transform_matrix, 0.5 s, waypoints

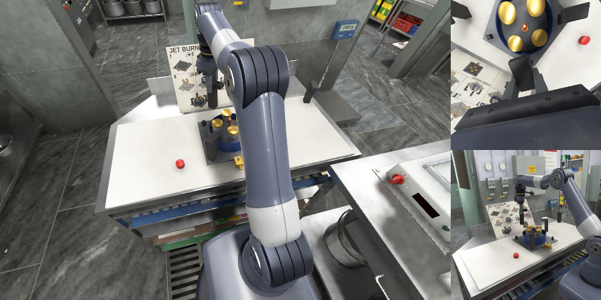R 630 34 237, 0 1 -100, -76 65 0, 30. Base. Head -14 52. Camera 15 136 647, 60 -15 -79, -24 -97 0
matrix: -0.647 -0.763 0.004 0.630 -0.763 0.647 0.010 0.034 -0.010 0.004 -1.000 0.237; gripper: 0.030
base: 0.000 0.000 0.000
head: -0.244 0.909

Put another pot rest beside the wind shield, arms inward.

matrix: -0.708 -0.706 0.003 0.654 -0.706 0.708 0.006 0.078 -0.006 0.002 -1.000 0.161; gripper: 0.000
head: -0.234 0.900
